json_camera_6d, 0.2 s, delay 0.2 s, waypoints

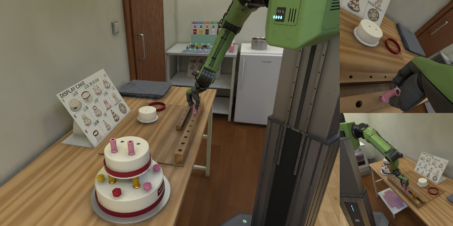R 130 -36 1338, 17 84 52, -56 -35 75, 11, tips 14 31 124, 24 57 125, 6 56 125, -10 41 57. Base. Camera 676, -3 -90 -44
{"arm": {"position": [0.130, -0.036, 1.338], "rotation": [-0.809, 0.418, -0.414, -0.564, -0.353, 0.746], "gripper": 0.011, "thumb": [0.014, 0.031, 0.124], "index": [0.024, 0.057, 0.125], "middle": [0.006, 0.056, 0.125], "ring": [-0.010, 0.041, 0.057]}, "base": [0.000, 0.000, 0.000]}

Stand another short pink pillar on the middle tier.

{"arm": {"position": [0.104, -0.066, 1.267], "rotation": [-0.683, 0.489, -0.542, -0.715, -0.297, 0.633], "gripper": 0.000, "thumb": [0.016, 0.044, 0.120], "index": [0.022, 0.048, 0.122], "middle": [0.006, 0.052, 0.123], "ring": [-0.010, 0.042, 0.056]}, "base": [0.000, 0.000, 0.000]}
